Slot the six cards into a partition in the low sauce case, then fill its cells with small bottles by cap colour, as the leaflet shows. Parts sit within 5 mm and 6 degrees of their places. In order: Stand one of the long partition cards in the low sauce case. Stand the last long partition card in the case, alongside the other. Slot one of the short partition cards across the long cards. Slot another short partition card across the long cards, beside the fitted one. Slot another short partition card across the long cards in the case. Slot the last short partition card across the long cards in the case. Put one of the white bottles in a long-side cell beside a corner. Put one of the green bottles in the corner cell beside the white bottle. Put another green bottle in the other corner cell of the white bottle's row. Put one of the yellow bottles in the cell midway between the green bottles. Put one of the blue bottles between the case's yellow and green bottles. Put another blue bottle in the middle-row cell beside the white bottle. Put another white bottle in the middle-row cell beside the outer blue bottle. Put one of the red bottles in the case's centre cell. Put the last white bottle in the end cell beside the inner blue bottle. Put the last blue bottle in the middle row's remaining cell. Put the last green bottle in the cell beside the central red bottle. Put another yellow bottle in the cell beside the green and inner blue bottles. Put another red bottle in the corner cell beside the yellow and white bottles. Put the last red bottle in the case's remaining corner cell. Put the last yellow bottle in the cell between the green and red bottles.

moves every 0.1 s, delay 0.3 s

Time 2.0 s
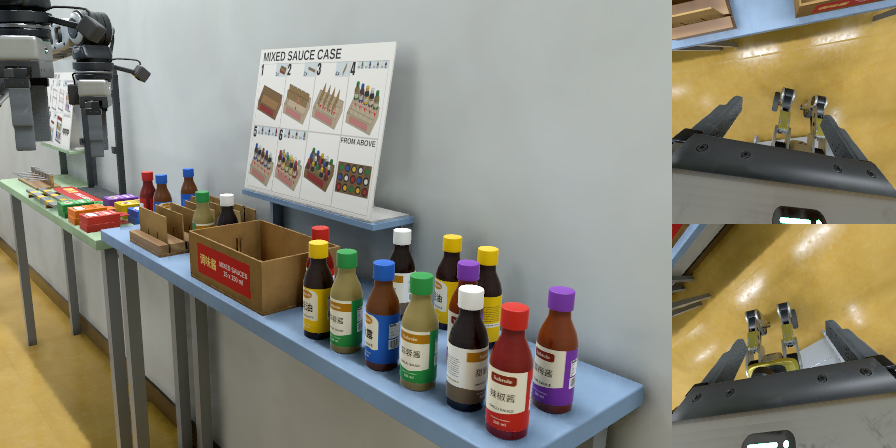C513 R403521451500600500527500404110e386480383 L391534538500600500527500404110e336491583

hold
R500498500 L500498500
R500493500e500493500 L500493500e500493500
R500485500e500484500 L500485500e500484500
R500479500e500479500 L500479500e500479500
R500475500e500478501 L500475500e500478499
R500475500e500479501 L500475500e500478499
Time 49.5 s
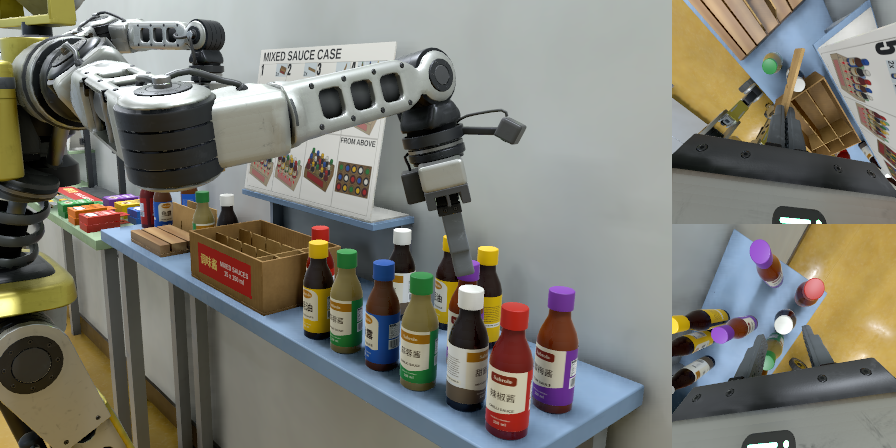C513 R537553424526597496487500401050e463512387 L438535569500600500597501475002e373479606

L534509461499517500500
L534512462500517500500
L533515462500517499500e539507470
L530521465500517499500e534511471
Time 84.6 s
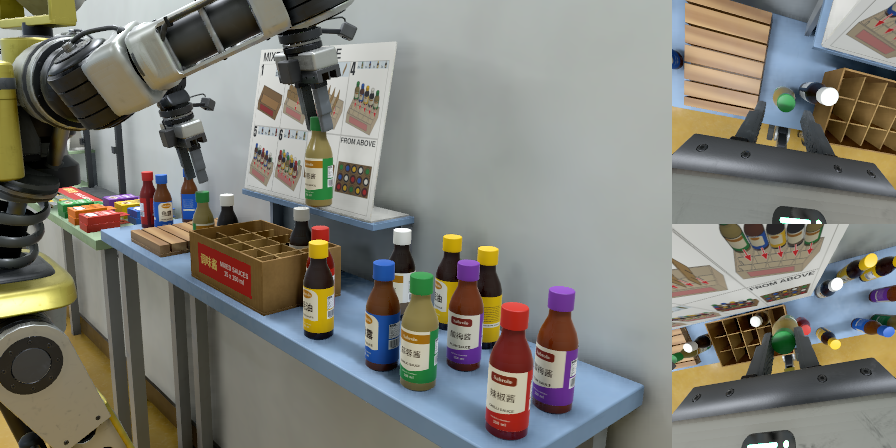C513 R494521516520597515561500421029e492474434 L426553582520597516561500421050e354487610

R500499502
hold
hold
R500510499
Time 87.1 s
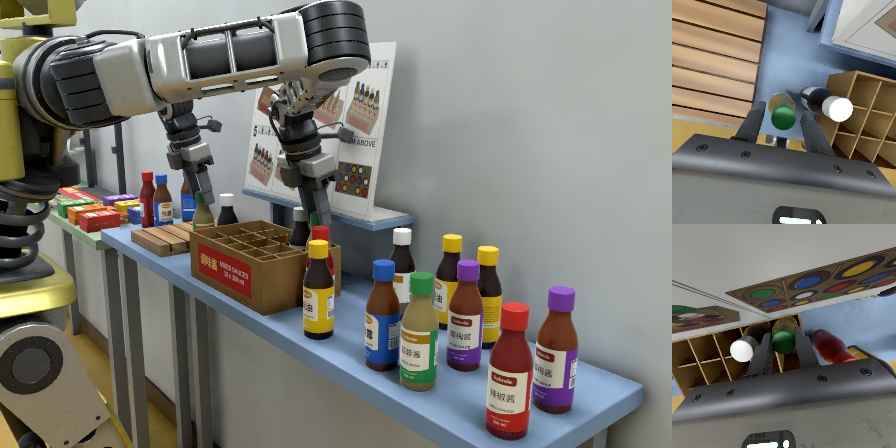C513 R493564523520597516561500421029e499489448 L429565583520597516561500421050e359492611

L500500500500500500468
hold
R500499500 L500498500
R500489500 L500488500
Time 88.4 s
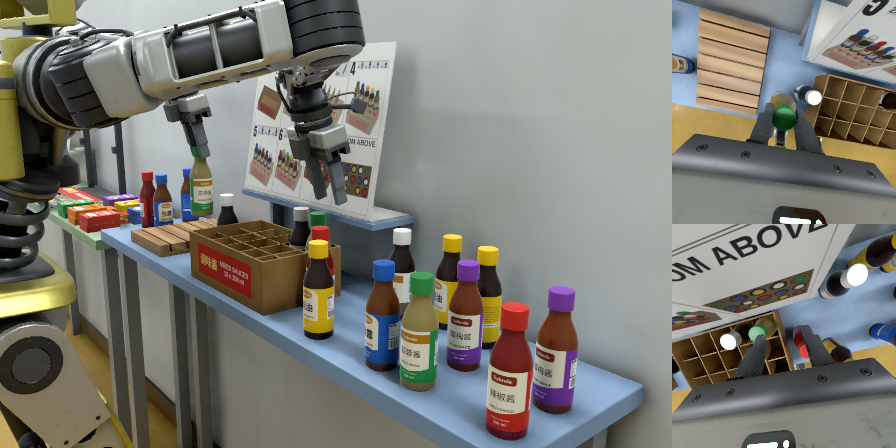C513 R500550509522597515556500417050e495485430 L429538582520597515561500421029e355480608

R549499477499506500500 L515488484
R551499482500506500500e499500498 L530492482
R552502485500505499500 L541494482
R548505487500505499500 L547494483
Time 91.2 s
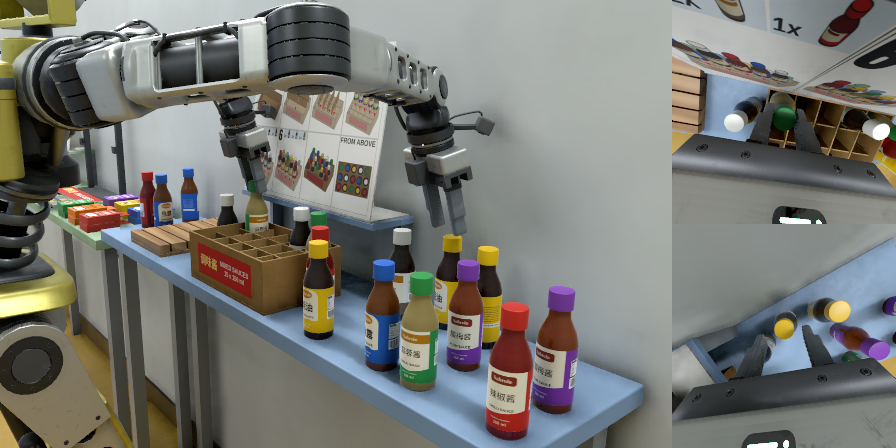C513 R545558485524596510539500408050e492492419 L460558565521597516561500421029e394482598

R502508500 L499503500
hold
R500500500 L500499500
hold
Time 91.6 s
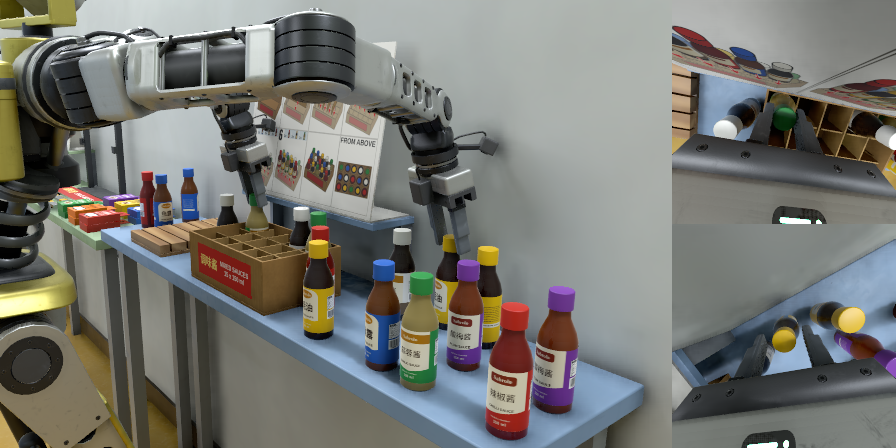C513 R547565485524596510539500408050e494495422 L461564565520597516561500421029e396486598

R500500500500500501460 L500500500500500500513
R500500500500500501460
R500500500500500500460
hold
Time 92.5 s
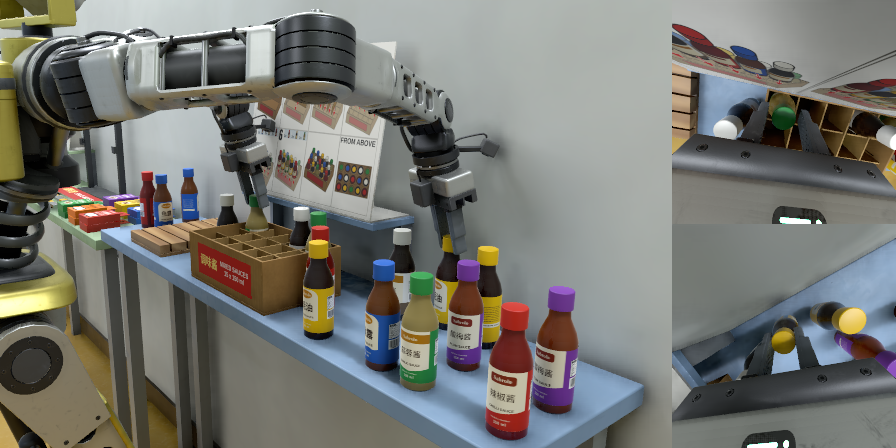C513 R547565485524597510539500408029e494495422 L461563565521597516561500421042e396486599

R495447503 L475484526500494500500
R494447503 L467491534500493500500e459494515
R491448504 L463497539500492500500
R487450506 L462500539500492500500
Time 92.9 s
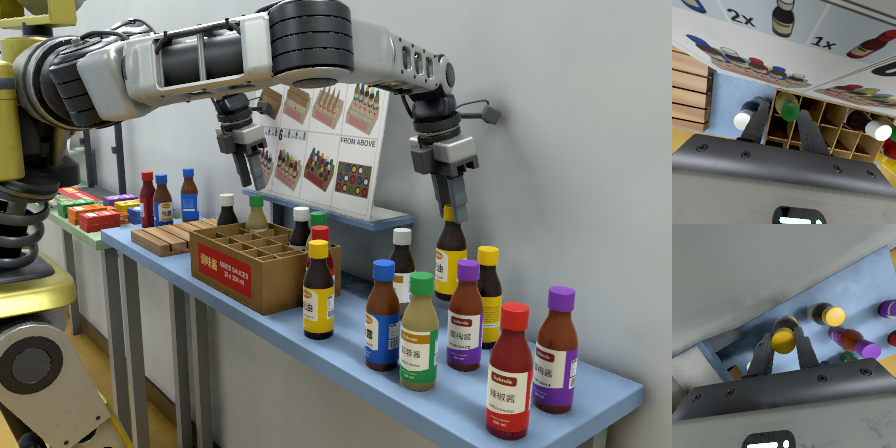C513 R546550486524597510539500408029e493490421 L457554569520597517563500423047e390481600

R480453509 L462501539500492501500
R474457511 L462501540500492501500
R466468514 L462502540501492500500
R460479517e496486503 L462502539501493500500e453510500
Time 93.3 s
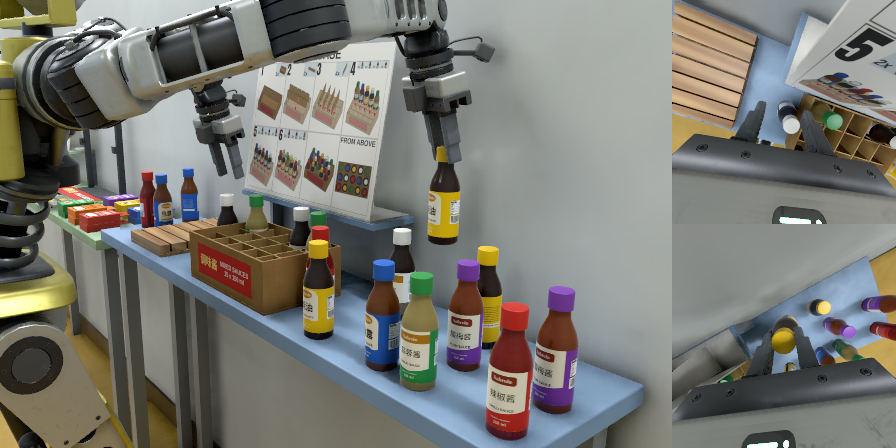C513 R542528487524597510539500408029e491483421 L442551585519597518572499430050e370481607

R456491519 L463501539500493500500e455510496
R455500521 L463501539500492500500
R455505525500500500500 L463502539500492501500
R457507528 L462502539500492501500
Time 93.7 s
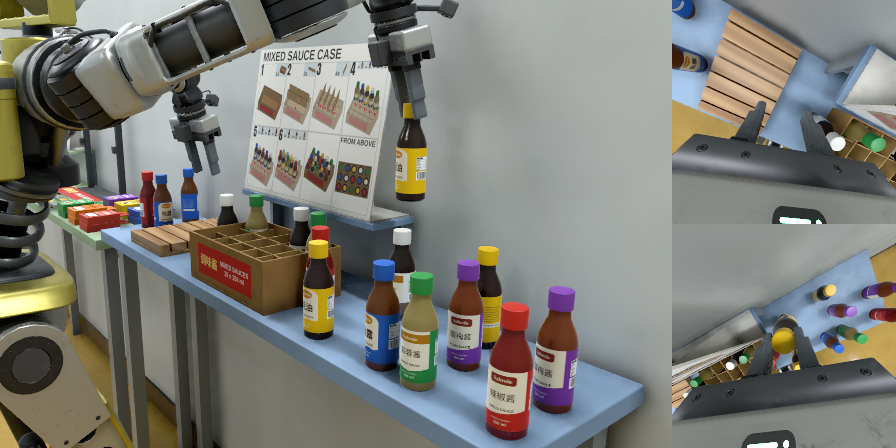C513 R528513494524597510539500408029e490477422 L426552602516596521579500439050e349486609

R459507531e502486525 L462501540500492500500
R462506534e501484531 L463501540501492500500
R464506536e501486537 L463502539501493501500
R465507538e500488540 L465502536500493501500
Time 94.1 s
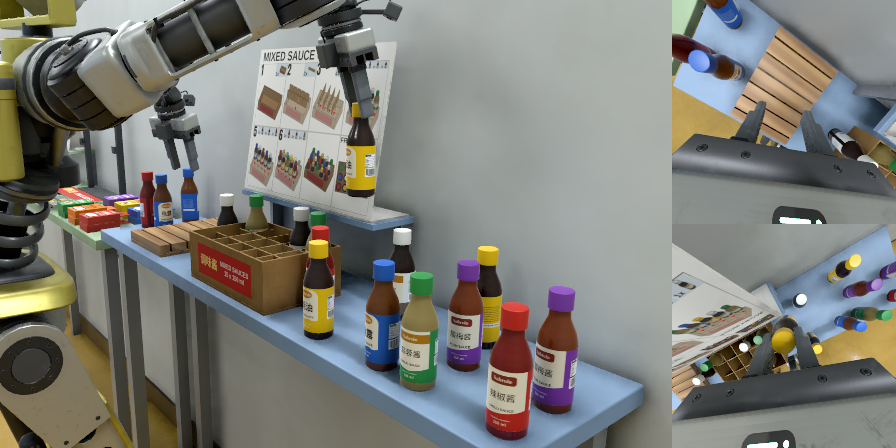C513 R509515504524596510538500408028e491474428 L410553620514597522586500449050e331493606

R468507540e497488543 L472501529500494500500
R470506541 L481500520501496500500
R471506541 L490500510501498500500
R474506539 L497500503
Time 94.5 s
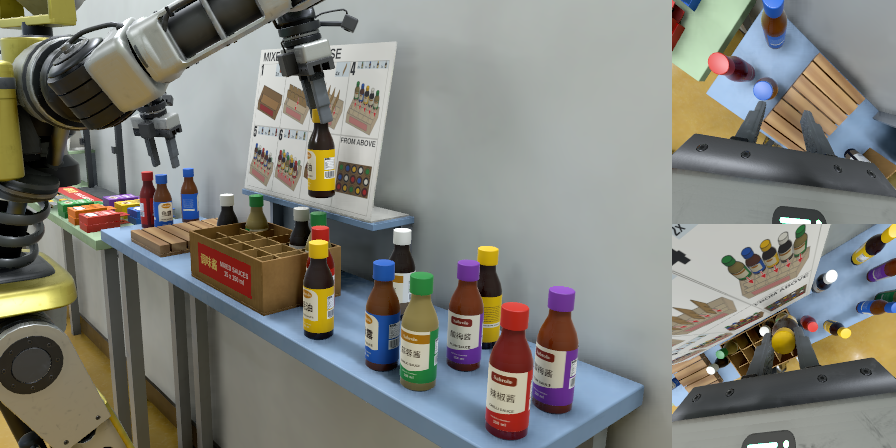C513 R493518520524597510538500408028e491467443 L394553637511597523591500458050e319498602

R480504531
R487502521
R494500510
R498500503
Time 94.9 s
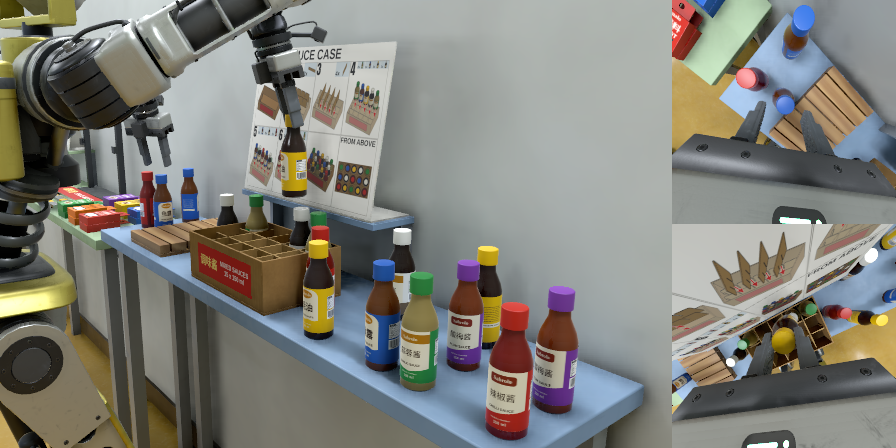C513 R480521538524597510538500408029e488464464 L389554642510596524592500462050e317500600

hold
hold
R499510499
R499522500e502505502
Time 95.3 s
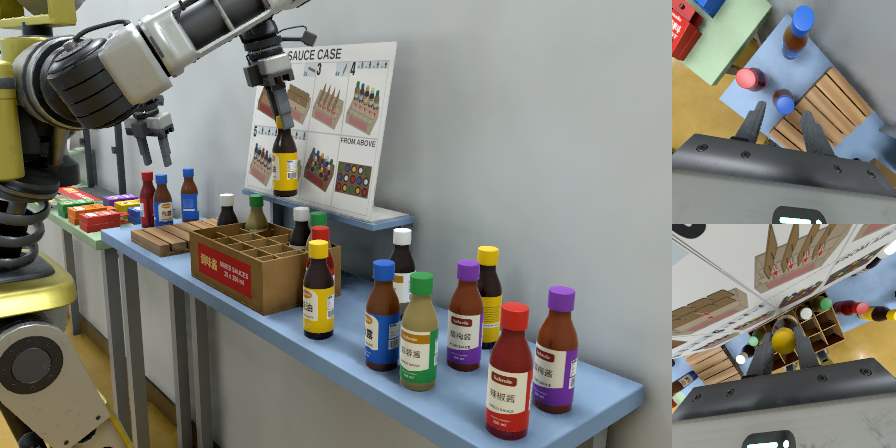C513 R477522544524597510538500408029e486464470 L389553642510596524592500462050e317500600

R499531500
R499534500
R500531500
R500524500
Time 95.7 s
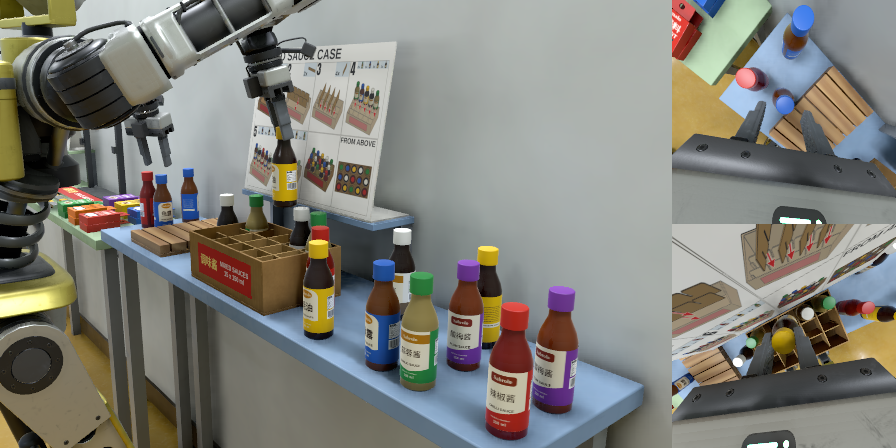C513 R477529544524596510538500408029e487466471 L389553642510596524592500462050e317500600

R499520500
R499520500
R500521499
R500523499 L500501500
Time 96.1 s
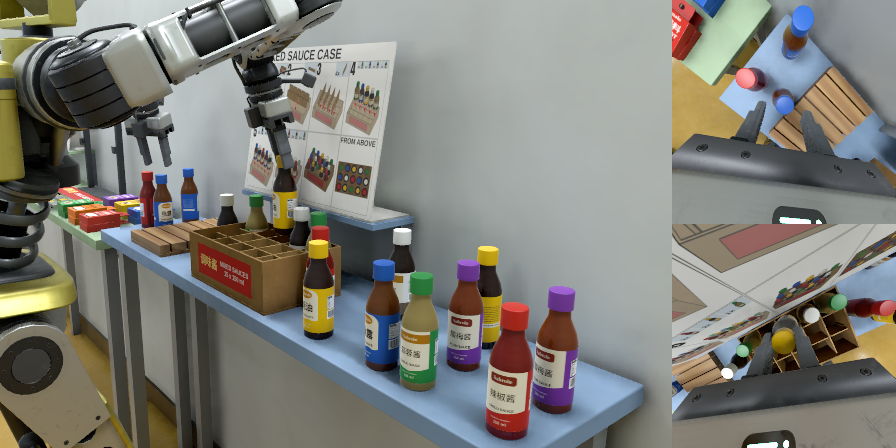C513 R477542544524597510538500408028e489471473 L389553642510596524592500462050e317500600

R499525500 L501508500
R500526500e501510507 L502516501
R500524500e500508507 L502520502
R500520500 L502519503
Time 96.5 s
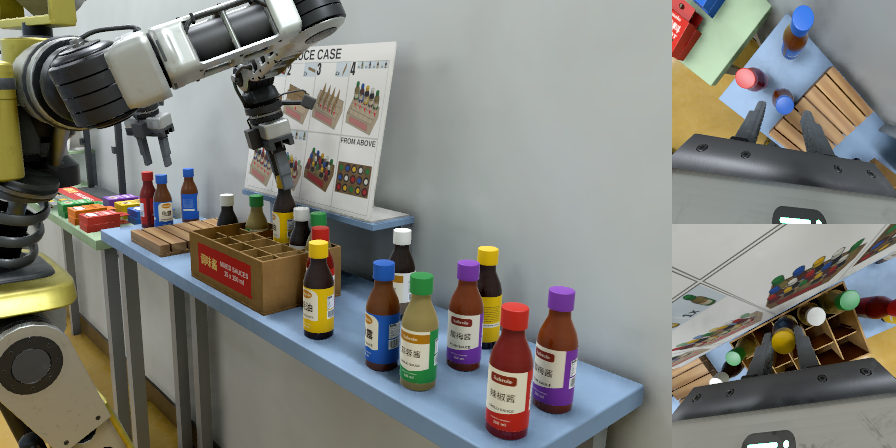C513 R477552544524596510539500408028e490476475 L389554642510596524592500462050e317500600

R500514500 L502517503
R500508500 L501514503
L501508502
R499501499
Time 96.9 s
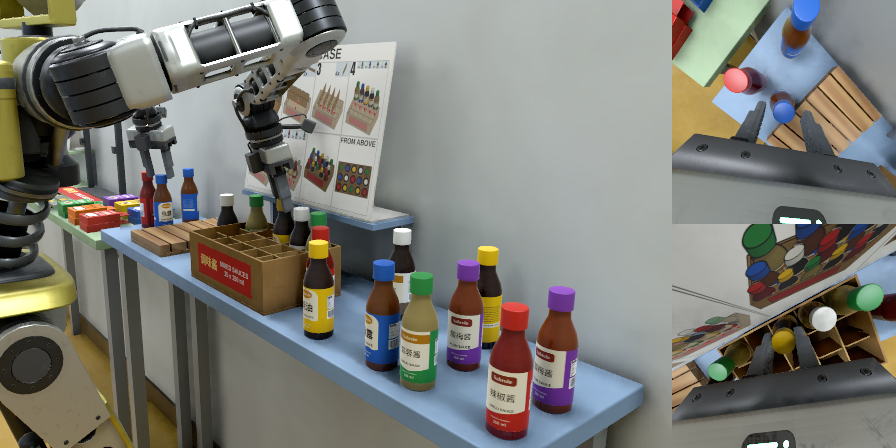C513 R476562544524597510539500408028e491480478 L390562643510597524592500462050e319500601

hold
R500499500
R500500500500500500513 L499500500500500500460
L500500500500500500460
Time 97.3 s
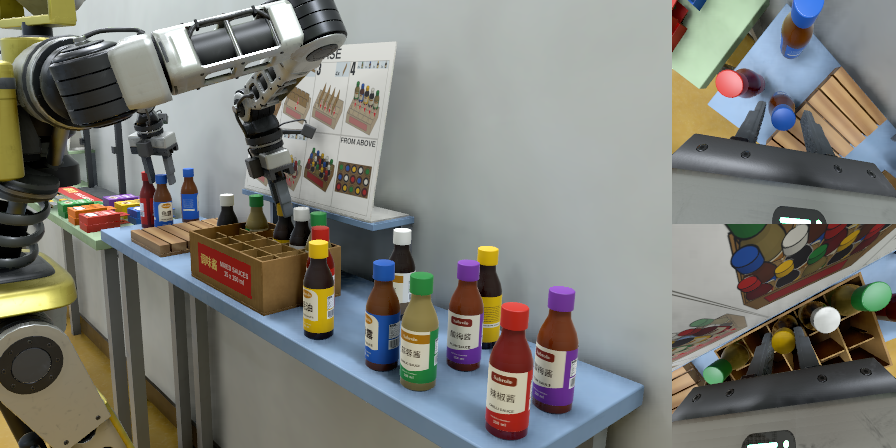C513 R476564544524596510538500408028e491482478 L390565644510596524592500462050e320500602

L500500500500500500462
hold
R500498500 L500497500
R500488500 L500487500
R501478498 L502473499500502500500
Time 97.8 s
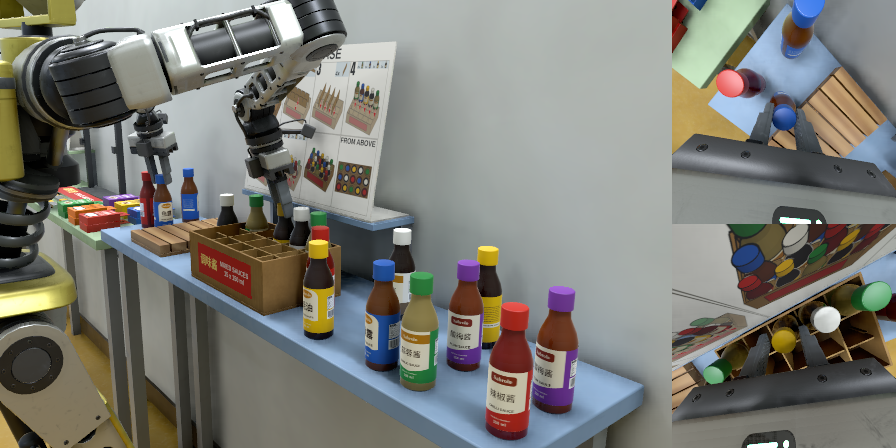C513 R476564544524596510539500408041e491482478 L390565644510596524592500462029e320500602

R504474490 L507459493500504500500
R508476481500500500508 L512452487500505500500
R513482467 L519453480500506500500
R517489456 L524459474500506500500
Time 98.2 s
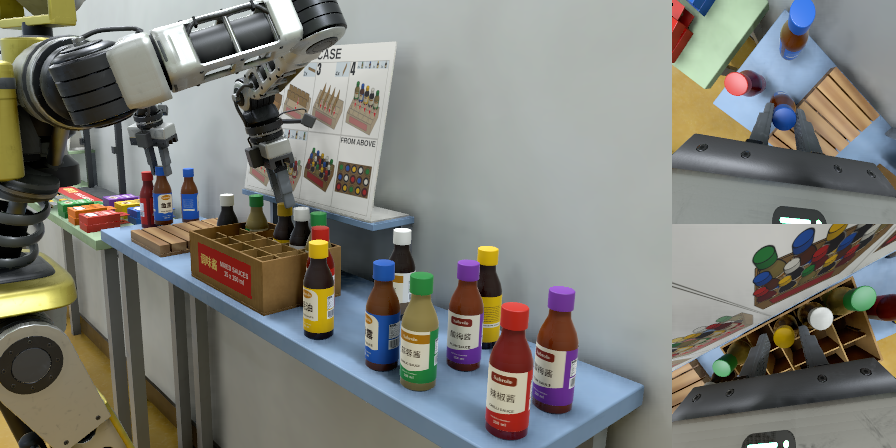C513 R477557543524596511539500408041e491479477 L391558643510597524592500460029e319500602

R520495451 L529466468501506500500
R521497450e504500444 L532472465501506500500
R521499450 L534478463500506499500
R520499451 L535482462500506499500
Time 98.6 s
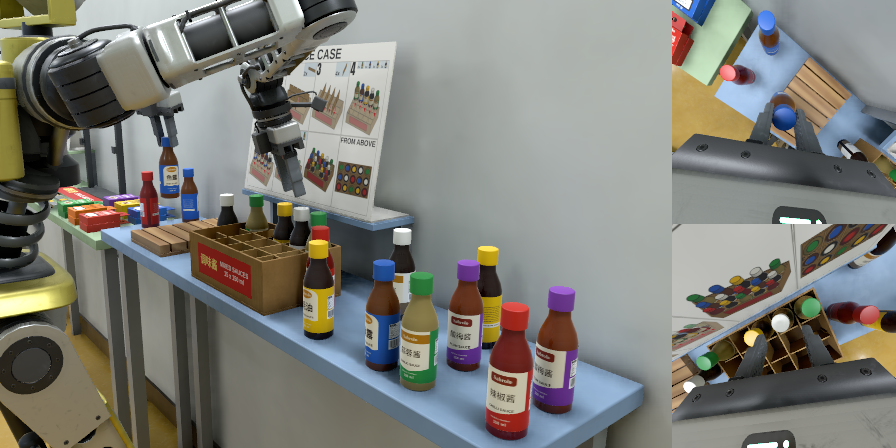C513 R483550528524596511539501408049e494475461 L399539634512597522588500452029e322496603

R520499450 L535485461500506500500e530477506
R520499450 L535487460500506500500e533476504
R520499450 L535488460500506500500e536477502
R520499451e478532443 L536488460500506500500
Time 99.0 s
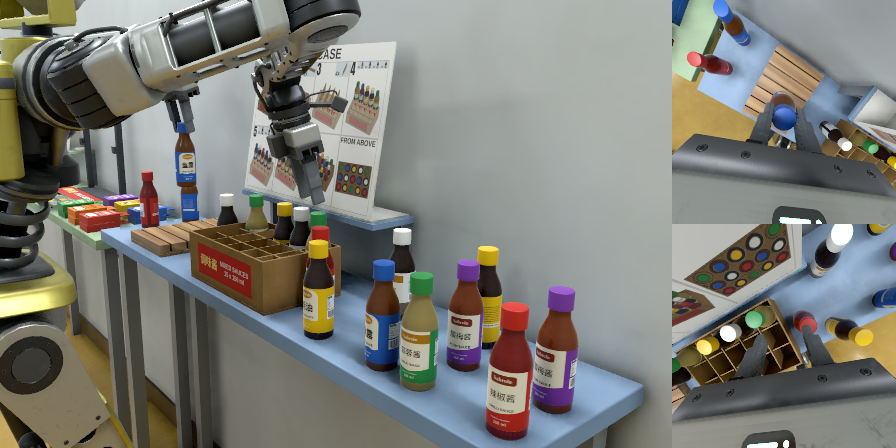C513 R491550506524596511539501408049e494478435 L414530617515597522583500444029e333488607

R521499450e473537448 L536487461500506499500
R521499449 L536488461500506499500
R521498450 L536488461500506500500
R521500451 L535489460500506500500
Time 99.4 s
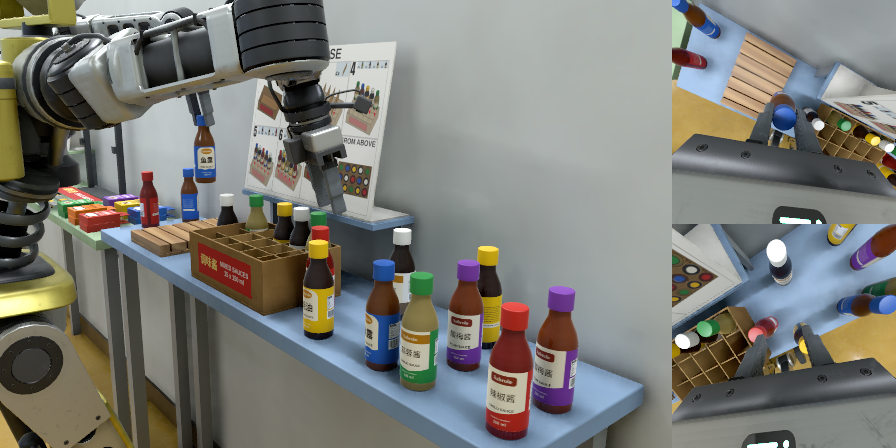C513 R500549484524596511539501408049e486489409 L429525599516597521578500437029e349478607

R521503452 L536489460500506499500e542484486
R519505454 L536490460500506499500e542484482
R514509466 L536491460500506500500e542487479
R508512481 L536494461500506500500e542492478
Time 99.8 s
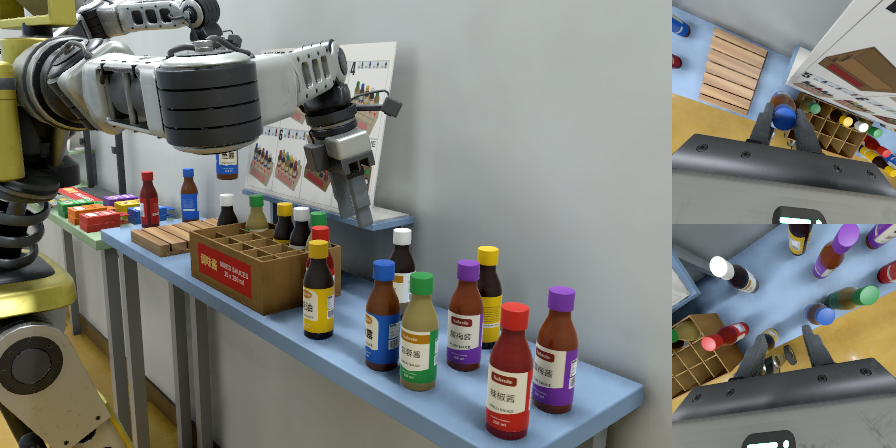C513 R509549463524597511539501408049e471505391 L445520582518597519572500431029e368471604

R504508492 L534500462500506499500e539495477
L531506466500505499500
L521511476500504500500
L511513488500503500500
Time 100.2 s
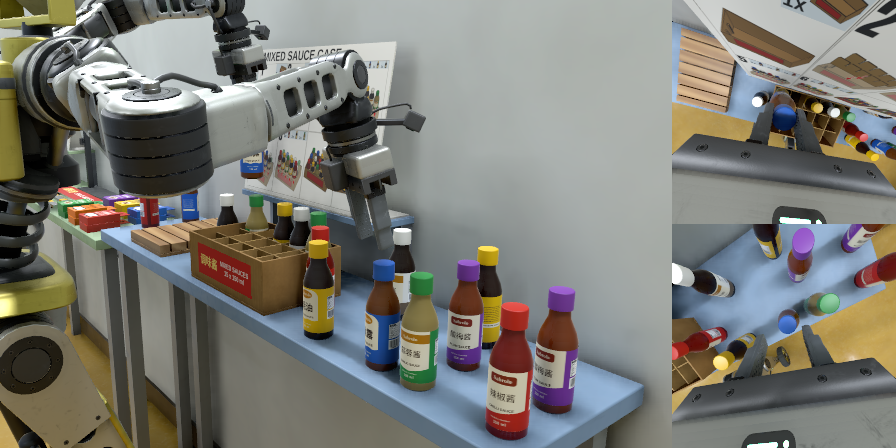C513 R514553450524597511539501408049e461513385 L461517564519597517565500424029e387465595

L504509496
hold
hold
hold
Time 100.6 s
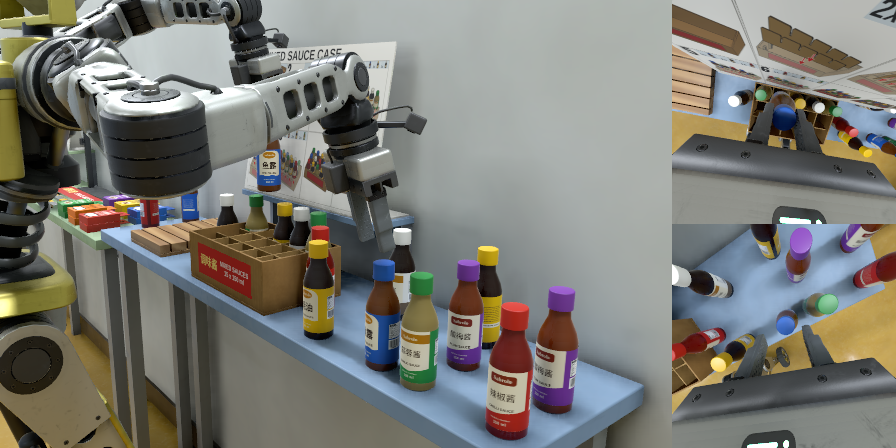C513 R514553450524596510539500408049e461514385 L469522555521597516561500421029e398466588

L500510500
L500522499
L500532499
L500534500
L500530500
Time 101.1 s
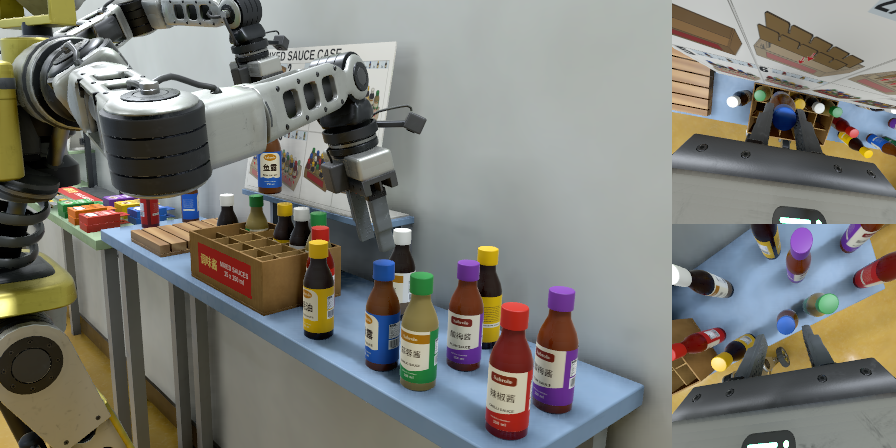C513 R514553450524596510539500408049e461513385 L469524555521596516561500421029e399467588

L500524499
L499520499
L499519500
L500521500e504507500
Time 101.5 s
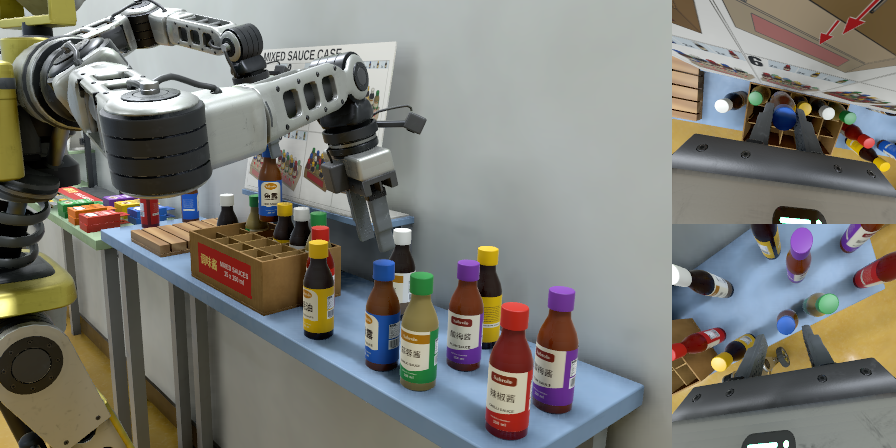C513 R514553450524596510539500408049e461513385 L469538555521596516561500421029e401473590

R500502500 L500524500e505508499
R503509499 L500525500
R505516499 L499525500
R506519500 L500523500
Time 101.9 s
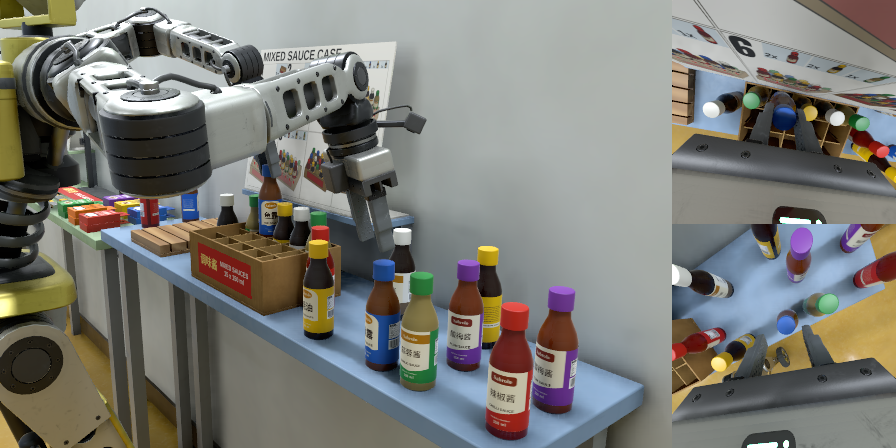C513 R514553450524596510539500408049e461513385 L469548555521596516561500421029e403477590

R505518501 L500520500
R504517501 L500514500
R503514501 L499509500
R502508500
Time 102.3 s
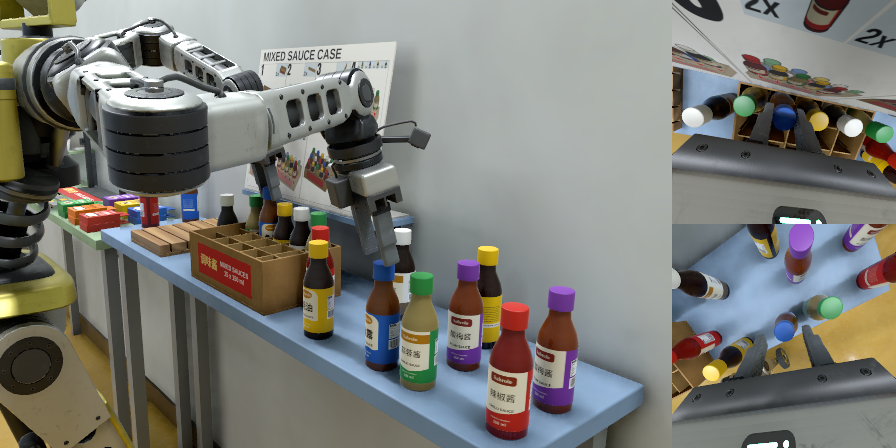C513 R515559450524597510539500408049e461513385 L469559555521596516561500421029e405483590

hold
hold
L500499500
R500500501500500500460 L500500500500500500513
